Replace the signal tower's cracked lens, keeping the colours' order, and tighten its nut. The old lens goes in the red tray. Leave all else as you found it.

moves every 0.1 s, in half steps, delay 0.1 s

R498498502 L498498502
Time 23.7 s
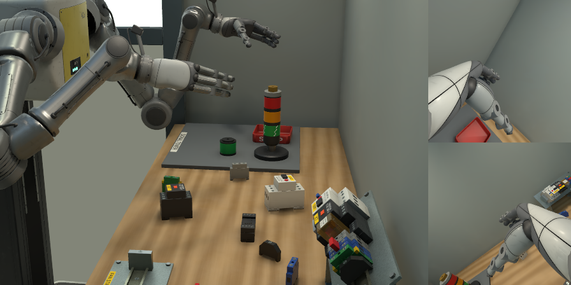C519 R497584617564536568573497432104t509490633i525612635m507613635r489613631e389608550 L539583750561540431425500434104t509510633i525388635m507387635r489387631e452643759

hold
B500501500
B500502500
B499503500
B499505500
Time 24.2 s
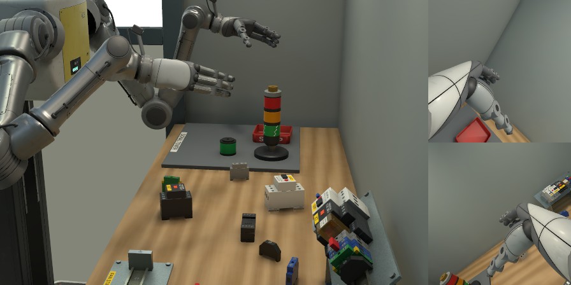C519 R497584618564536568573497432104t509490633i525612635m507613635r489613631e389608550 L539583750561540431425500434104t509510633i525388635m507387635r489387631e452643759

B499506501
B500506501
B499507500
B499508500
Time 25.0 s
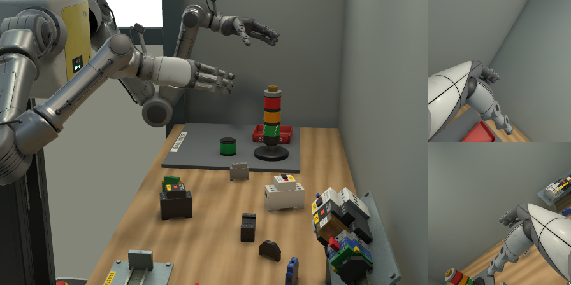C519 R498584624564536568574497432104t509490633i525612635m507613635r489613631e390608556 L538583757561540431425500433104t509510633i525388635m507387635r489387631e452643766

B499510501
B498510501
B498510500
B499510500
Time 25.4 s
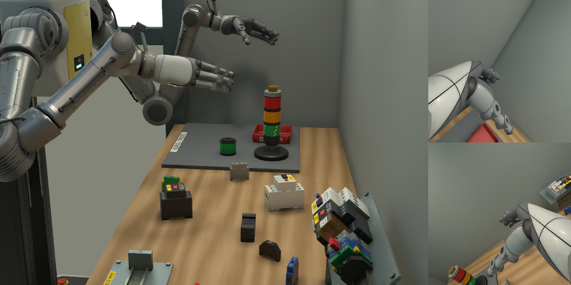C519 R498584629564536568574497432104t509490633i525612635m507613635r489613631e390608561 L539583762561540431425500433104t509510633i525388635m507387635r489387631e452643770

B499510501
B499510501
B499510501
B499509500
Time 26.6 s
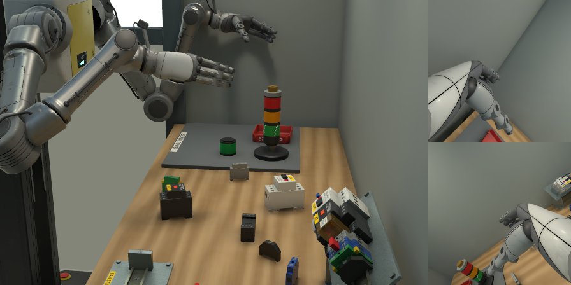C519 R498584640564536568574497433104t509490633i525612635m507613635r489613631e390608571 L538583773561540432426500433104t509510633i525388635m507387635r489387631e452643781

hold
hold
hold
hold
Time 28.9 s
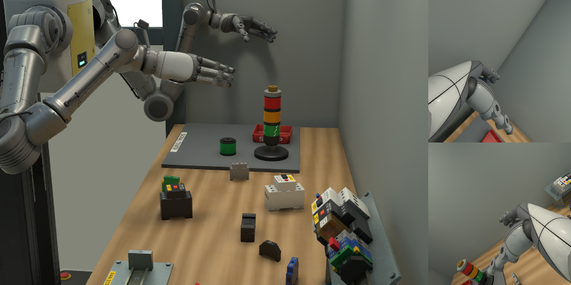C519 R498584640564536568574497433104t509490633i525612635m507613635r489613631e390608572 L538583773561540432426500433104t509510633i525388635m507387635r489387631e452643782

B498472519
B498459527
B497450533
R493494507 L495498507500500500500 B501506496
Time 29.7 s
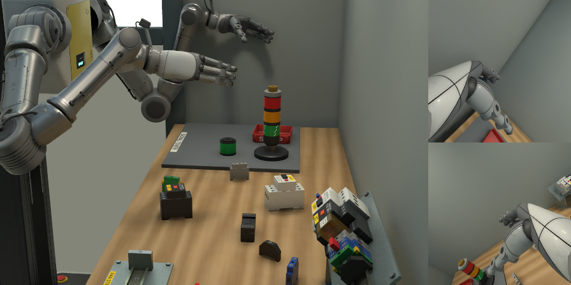C519 R499584641562537569576496435104t509490633i525612635m507613635r489613631e394608568 L537584774562540433427499431104t509510633i525388635m506387635r489387631e449643779

hold
L498498498
hold
hold
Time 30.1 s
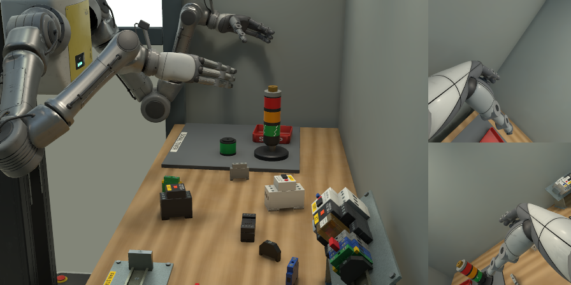C519 R499584638562536570575497434104t509490633i525612635m507613635r489613631e393608567 L536583772563540433427499432104t509510633i525388635m506387635r489387631e449643779

hold
hold
hold
hold
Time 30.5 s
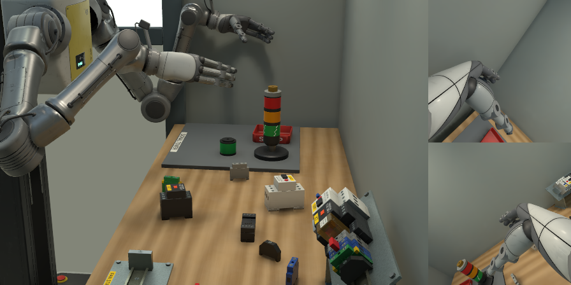C519 R499584639562536570575497434104t509490633i525612635m507613635r489613631e393608567 L536583772563540433427499432104t509510633i525388635m506387635r489387631e449643779

hold
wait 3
B500498500
B501489500
B502475500
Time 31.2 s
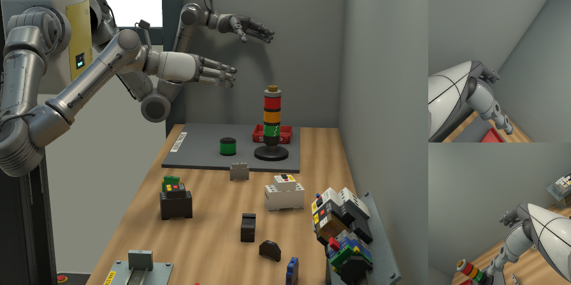C519 R499584639562536570575497434104t509490633i525612635m507613635r489613631e393608567 L536583772563540433427499432104t509510633i525388635m506387635r489387631e449643779

B503461500
B503451500
B504447501
B504450501
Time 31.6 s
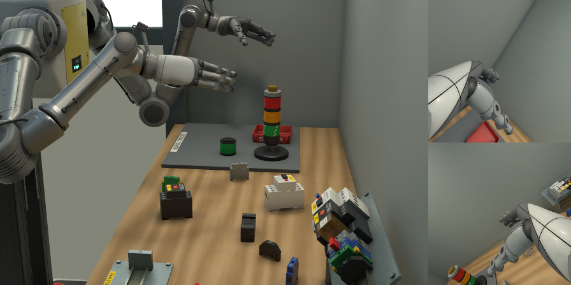C519 R499584623562536569575497434104t509490633i525612635m507613635r489613631e392608552 L536583757562540433427499432104t509510633i525388635m506387635r489387631e449643763

B503459500
B502471500
B501486500
B499493508
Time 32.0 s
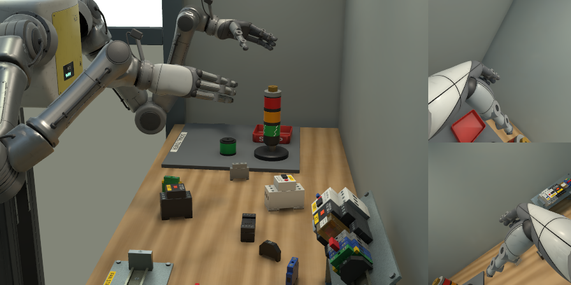C519 R498584604562536570576497435104t509490633i525612635m507613635r489613631e393608533 L535583738563540433427500431104t509510633i525388635m506387635r489387631e448643745

B498489524
B497480541
B496473552
B495470555
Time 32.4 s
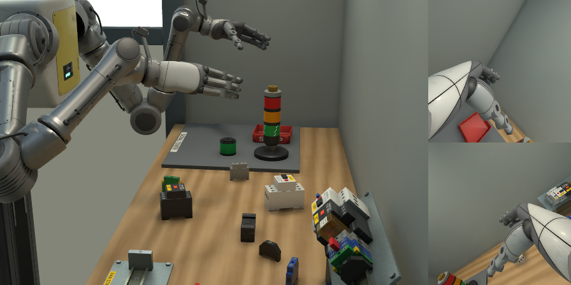C519 R502584610557537574580496440104t509490633i525612635m507613635r489613631e401608529 L529584746567540438432499426104t509510633i525388635m506387635r489387631e442643744

B496473549
B497481536
B499492518
B500498505
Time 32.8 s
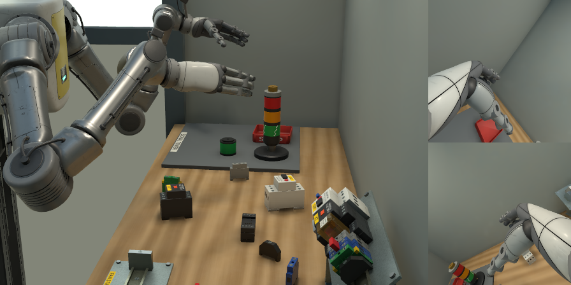C519 R508584615546536581588497452104t509490633i525612635m507613635r489613631e420608524 L516583754575540448443500418104t509510633i525388635m506387635r489387631e429643743

B500500501
B500499503
B499497505
B499496507
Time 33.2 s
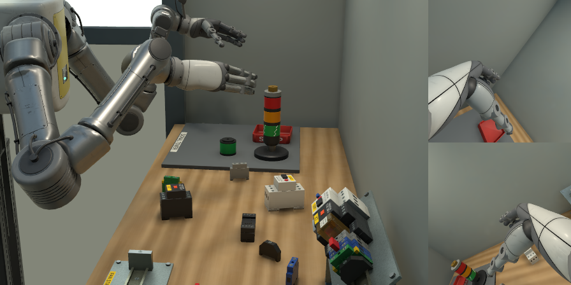C519 R509584618545536582588497453104t509490633i525612635m507613635r489613631e422608524 L514583757576540449445499417104t509510633i525388635m506387635r489387631e428643743

B499495509
B499495510
B499494511
B499494512
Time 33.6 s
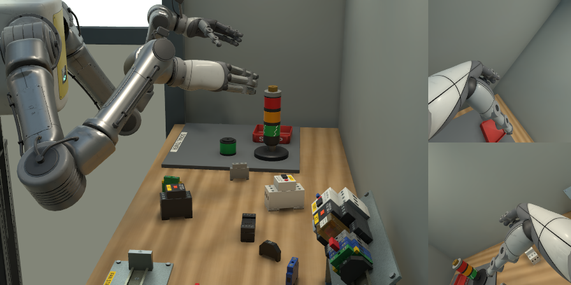C519 R509584619542536583590497456104t509490633i525612635m507613635r489613631e425608523 L512583758577540451447499415104t509510633i525388635m506387635r489387631e426643742

B499493514
B499492515
B498492515
B498492516
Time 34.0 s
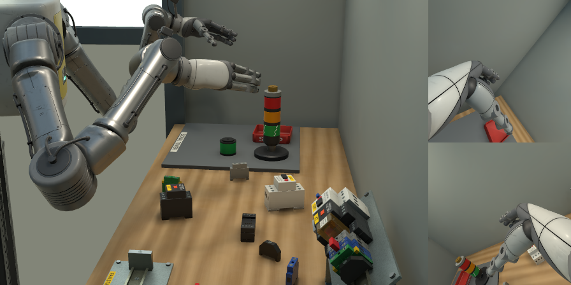C519 R511584622539536585591497459104t509490633i525612635m507613635r489613631e431608523 L508583761579540454450499413104t509510633i525388635m506387635r489387631e423643741

B499491517
B499491517
B498491517
B498491517
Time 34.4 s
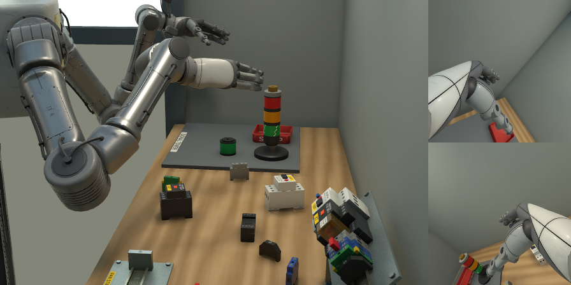C519 R513584625535536587593497464104t509490633i525612635m507613635r489613631e438608522 L502583764582540458455499411104t509510633i525388635m506387635r489387631e418643740

B499491517
B499492517
B498492516
B498492516
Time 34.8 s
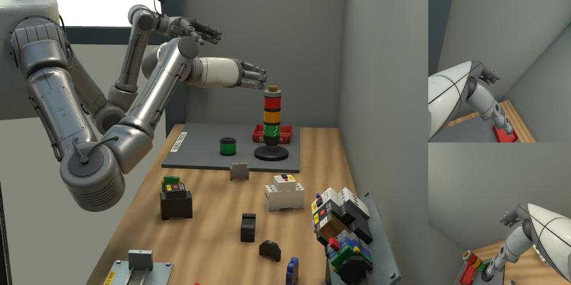C519 R514584629530536588595497469104t509490633i525612635m507613635r489613631e445608522 L496583766584540463460499409104t509510633i525388635m506387635r489387631e414643739

B499492515
B499492514
B499493513
B499494512
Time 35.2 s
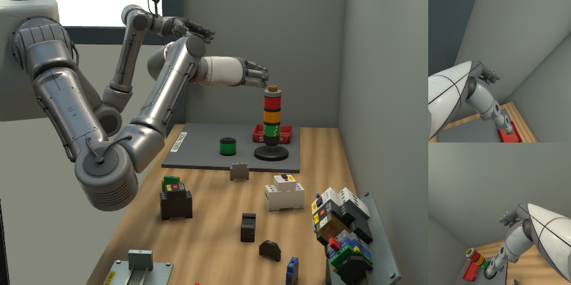C519 R515584632526536590596497474104t509490633i525612635m507613635r489613631e451608522 L491583769585540467464499407104t509510633i525388635m506387635r489387631e410643737

B499495510
B499495509
B499496508
B499497506
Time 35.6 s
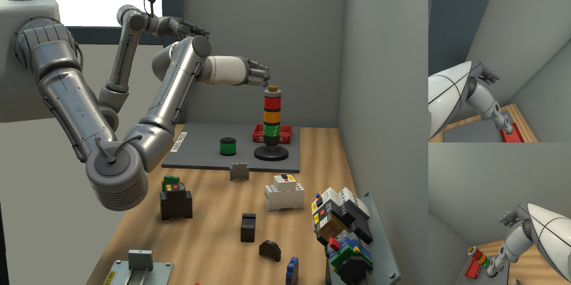C519 R516584634523536590597497476104t509490633i525612635m507613635r489613631e455608522 L488583770586540469467499406104t509510633i525388635m506387635r489387631e407643736

B499498504
hold
B500499501
B500499501
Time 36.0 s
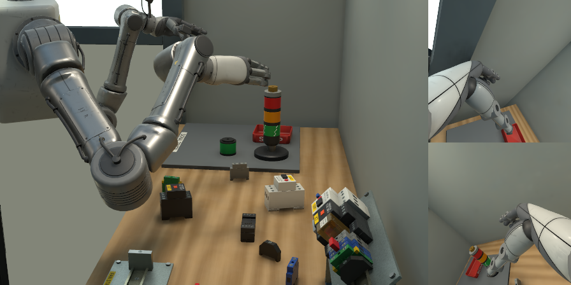C519 R516584635522536591598497478104t509490633i525612635m507613635r489613631e457608523 L486583771587540471468499405104t509510633i525388635m506387635r489387631e406643735

B500499503
B500498504
B500497505
B499497506
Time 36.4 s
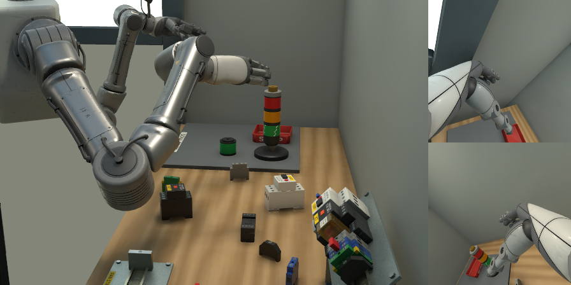C519 R517584636521536591598497479104t509490633i525612635m507613635r489613631e458608523 L485583771587540471469499405104t509510633i525388635m506387635r489387631e406643735

B499496507
B499496508
B499496508
B499496508
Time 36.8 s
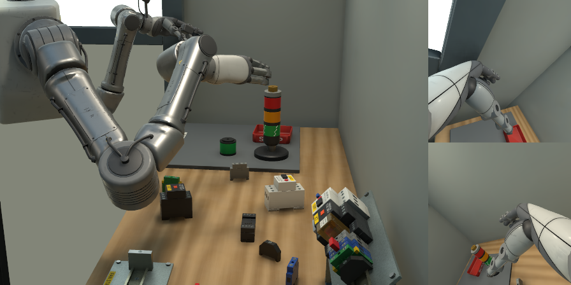C519 R517584637519536591598497481104t509490633i525612635m507613635r489613631e461608523 L482583772588540473471499404104t509510633i525388635m506387635r489387631e404643734

B500496507
B500497506
B500498505
B500498504
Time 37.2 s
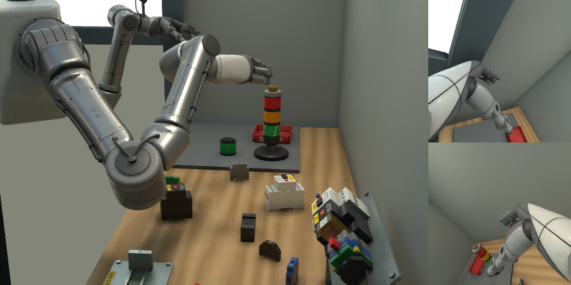C519 R518584639517536592598497483104t509490633i525612635m507613635r489613631e464608523 L480583773588540475473499404104t509510633i525388635m506387635r489387631e402643733

hold
hold
hold
hold
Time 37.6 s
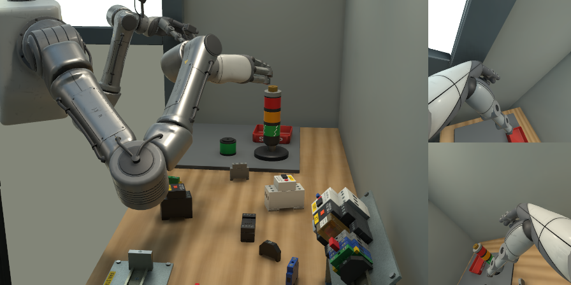C519 R518584640516536592599497484104t509490633i525612635m507613635r489613631e465608524 L479583773588540476474499403104t509510633i525388635m507388635r489387631e402643733

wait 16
R493496505503498504500
R489494514510496508500e507502507
R483492526518492517500e512502510
R476488535523488524500e515504515
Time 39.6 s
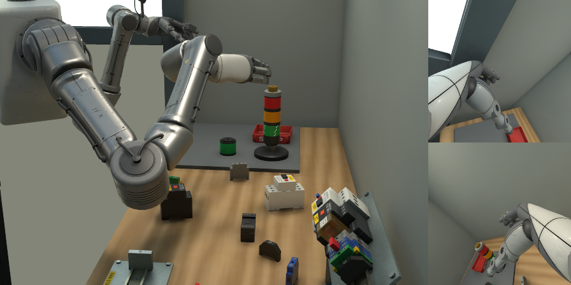C519 R517584641514534593599501485104t509490633i525612635m507613635r489613631e465608524 L479583773588540476474499403104t509510633i525388635m507388635r489387631e402643733

R471484542528486531500e520504519
R464478548534482540500e525504522
R461470552540480549500e528504527
R460462555544478561500e530504531
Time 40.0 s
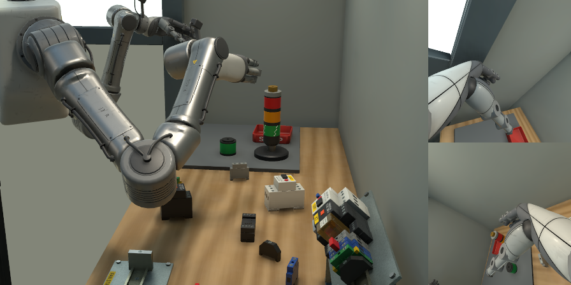C519 R510580650498514599596526499104t509490633i525612635m507613635r489613631e470609528 L479583773588540476474499403104t509510633i525388635m507388635r489387631e402643733

R456454555546474571500e535502536
R460446555546474579500e540498539
R466438554546474589500e541498543
R473434552546470601500e542498549
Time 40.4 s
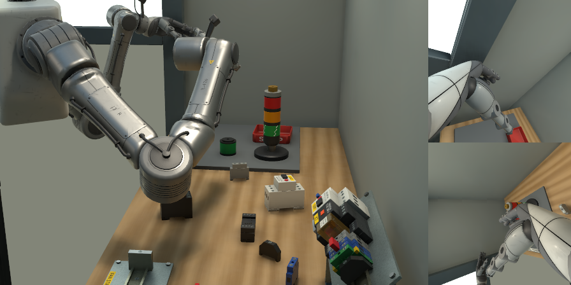C519 R501568662483474595568567530104t509490633i525612635m507613635r489613631e477609536 L479583773588540476474499403104t509510633i525388635m506388635r489387631e402643733

R483432550542468610500e545494552
R497432549537468617500e546492558
R510436553531468627500e545490563
R524444561524466634500e546486569
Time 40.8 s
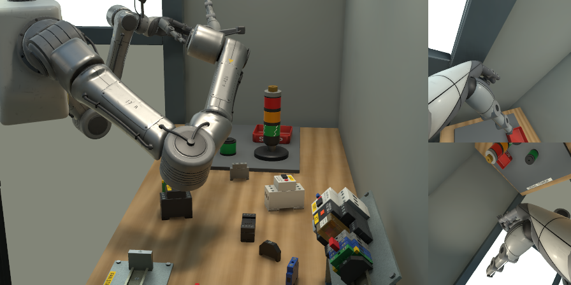C519 R499552673502438579492578562104t509490633i525612635m506613635r489613631e487607547 L479583773588540476474499403104t509510633i525388635m506388635r489387631e402643733

R536456568517466639500e546482571
R543472577510466645500e545478573
R547488587504468646500e543472573 Lm500499500
R549502594496470649500
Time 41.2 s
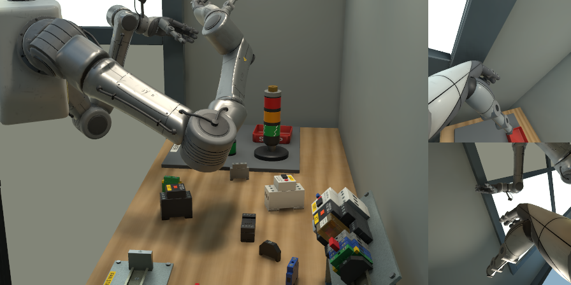C519 R507544685540449576424528559104t509490633i525612635m506613635r489613631e497602561 L479583773588540476474499403104t509510633i525388635m507388635r489387631e402643733

R548514599492474650500
R544514601494486648500
R533504587499502631500
R516494562500514604500e514488571
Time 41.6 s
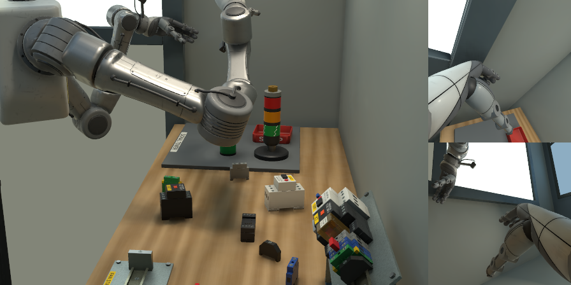C519 R520548710546516587443430543104t509490633i525612635m506613635r489613631e506594578 L479583773588540476474499403104t509510633i525388635m507387636r489387631e402643733

R502492540499522582500e506500564
R495500525493526569500e505498556
R495514515487528560500e506488550
R497528507480528553500e506478544 Lm499499499
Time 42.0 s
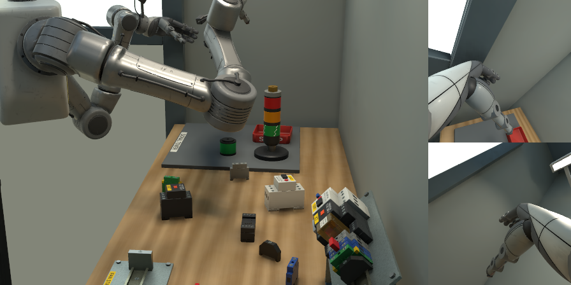C519 R522550720536546581506412548104t509490633i525612635m506613635r489613631e508591591 L479583773588540476474499403104t509510633i525388635m507388636r489387631e402643733

R502536498475530548500e509468535
R502540487471532540500
R498544480468532535500 Lm500497499
R493546477468530533500e509456525
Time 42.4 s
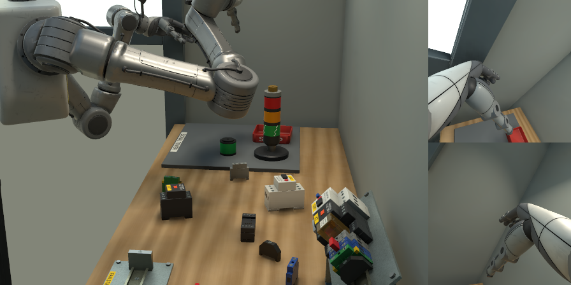C519 R522559720530571563547431555104t509490633i525612635m506613635r489613631e510585599 L479583773588540476474499403104t509510633i525388635m506389635r489387631e402643733

R489550474466530533500e509454525
R483554475464530533500e507452527
R479560478464532533500e506446531
R477558478465532531500e504446532 Lm500497500
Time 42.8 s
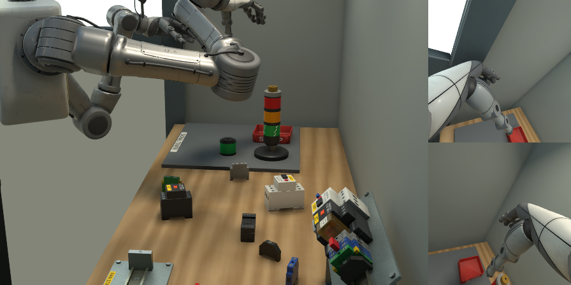C519 R520572714520591537574461555104t509490633i525612635m506613635r489613631e511576604 L479583773588540476474499404104t509510633i525388635m506388635r489387631e402643733

R479552476468530526500e503454524
R485540476474526521500e501458524
R488530478476524515500e499470518
R490522480482520510500e499472516
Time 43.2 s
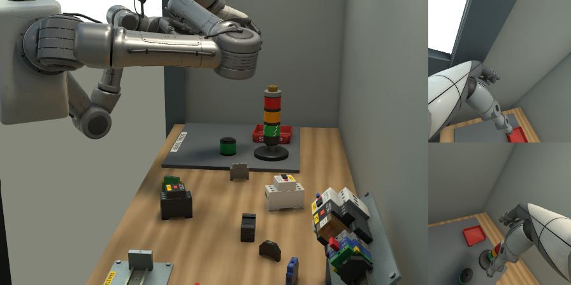C519 R515584708506599512590490542104t509490633i525612635m506613635r489613631e512566609 L479583773588540476474499403104t509510633i525388635m507387636r489387631e402643733

R493514483485514507500e498480513
R496508489491510506500e500488508 Le500500500
R495504495
R497500496498500500500 Lm500499499
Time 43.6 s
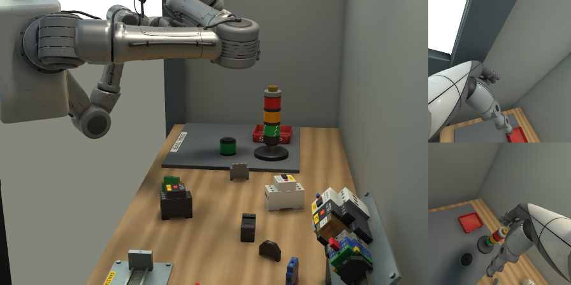C519 R514588704500600501595500531104t509490633i525612635m506613635r489613631e512561612 L479583773588540476474499403104t509510633i525388635m507387636r489387631e402643733

hold
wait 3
Lm500497499
R496496499
hold
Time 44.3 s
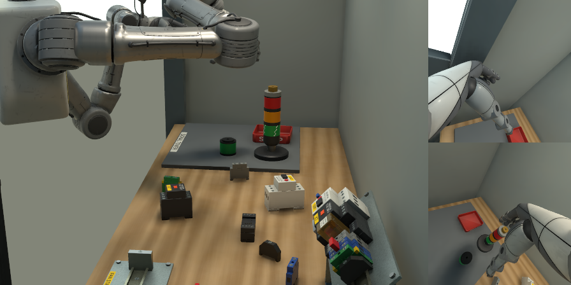C519 R514588703500600500595500531104t509490633i525612635m506613635r489613631e512561612 L479583773588540476474499403104t509510633i525388635m506388635r489387631e402643733

R498498498
hold
Lm500497499
L500496500
L511492492502504500500e503496507
L530482474504510499500e504490520
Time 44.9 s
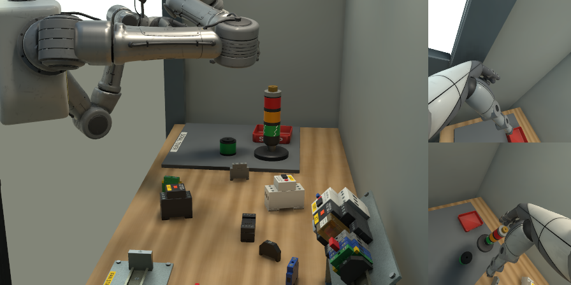C519 R513588703500600500595500531104t509490633i525612635m506613635r489613631e512561612 L480583773588540476474499404104t509510633i525388635m506387635r489387631e402643733

L554472451508516498500m500501500e508482533
L577470426510524500500m500502501e511474545
L590474405513528502500e513464555
L593488390513530504500e512456563
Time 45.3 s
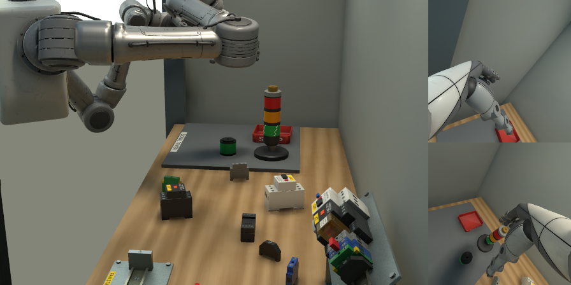C519 R513588704500600500595500531104t509490633i525612635m506613635r489613631e512561612 L494578760584542466460505408104t509510633i525388635m506386635r489387631e404639740

L591510381514532510500e511450567
L583536382513532514500e507444570
L569560393512528518500e503440569
L553582414510524522500e500440565
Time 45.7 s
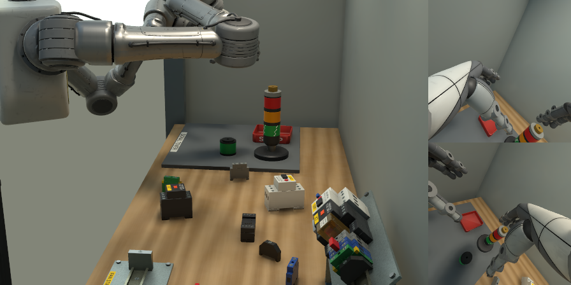C519 R513588703500600500595500531104t509490633i525612635m506613635r489613631e512561612 L513583735571553453440510420104t509510633i525388635m506387635r489387631e406628754

L537594438508518523500e497442560
L521596461507512523500e494446554
L509588482506506521500e492452544
L503572495505504515500e494462532
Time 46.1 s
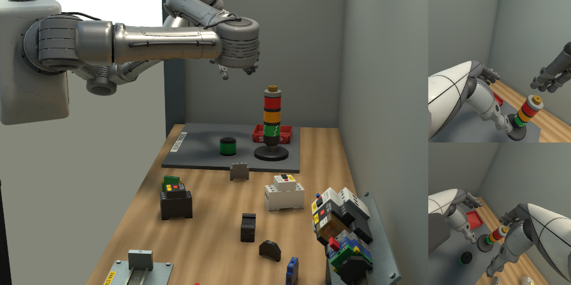C519 R513588703500600500595500531104t509490633i525612635m506613635r489613631e512561612 L520604723555567450431503428104t509510633i525388635m506387635r489387631e406616767

L500548500504502511500e496474521
L496524501e500486510
hold
hold
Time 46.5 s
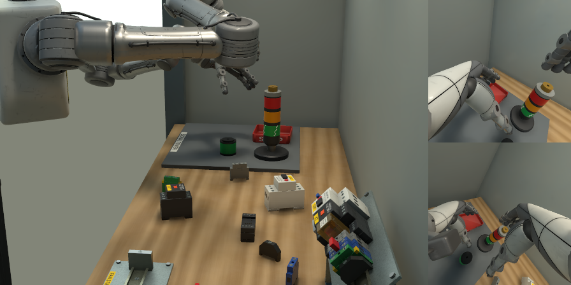C519 R513588703500600500595500531104t509490633i525612635m506613635r489613631e512561612 L520614724550572451430500429104t509510633i525388635m506387635r489387631e405610772

L500498498
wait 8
L497496496
hold
hold
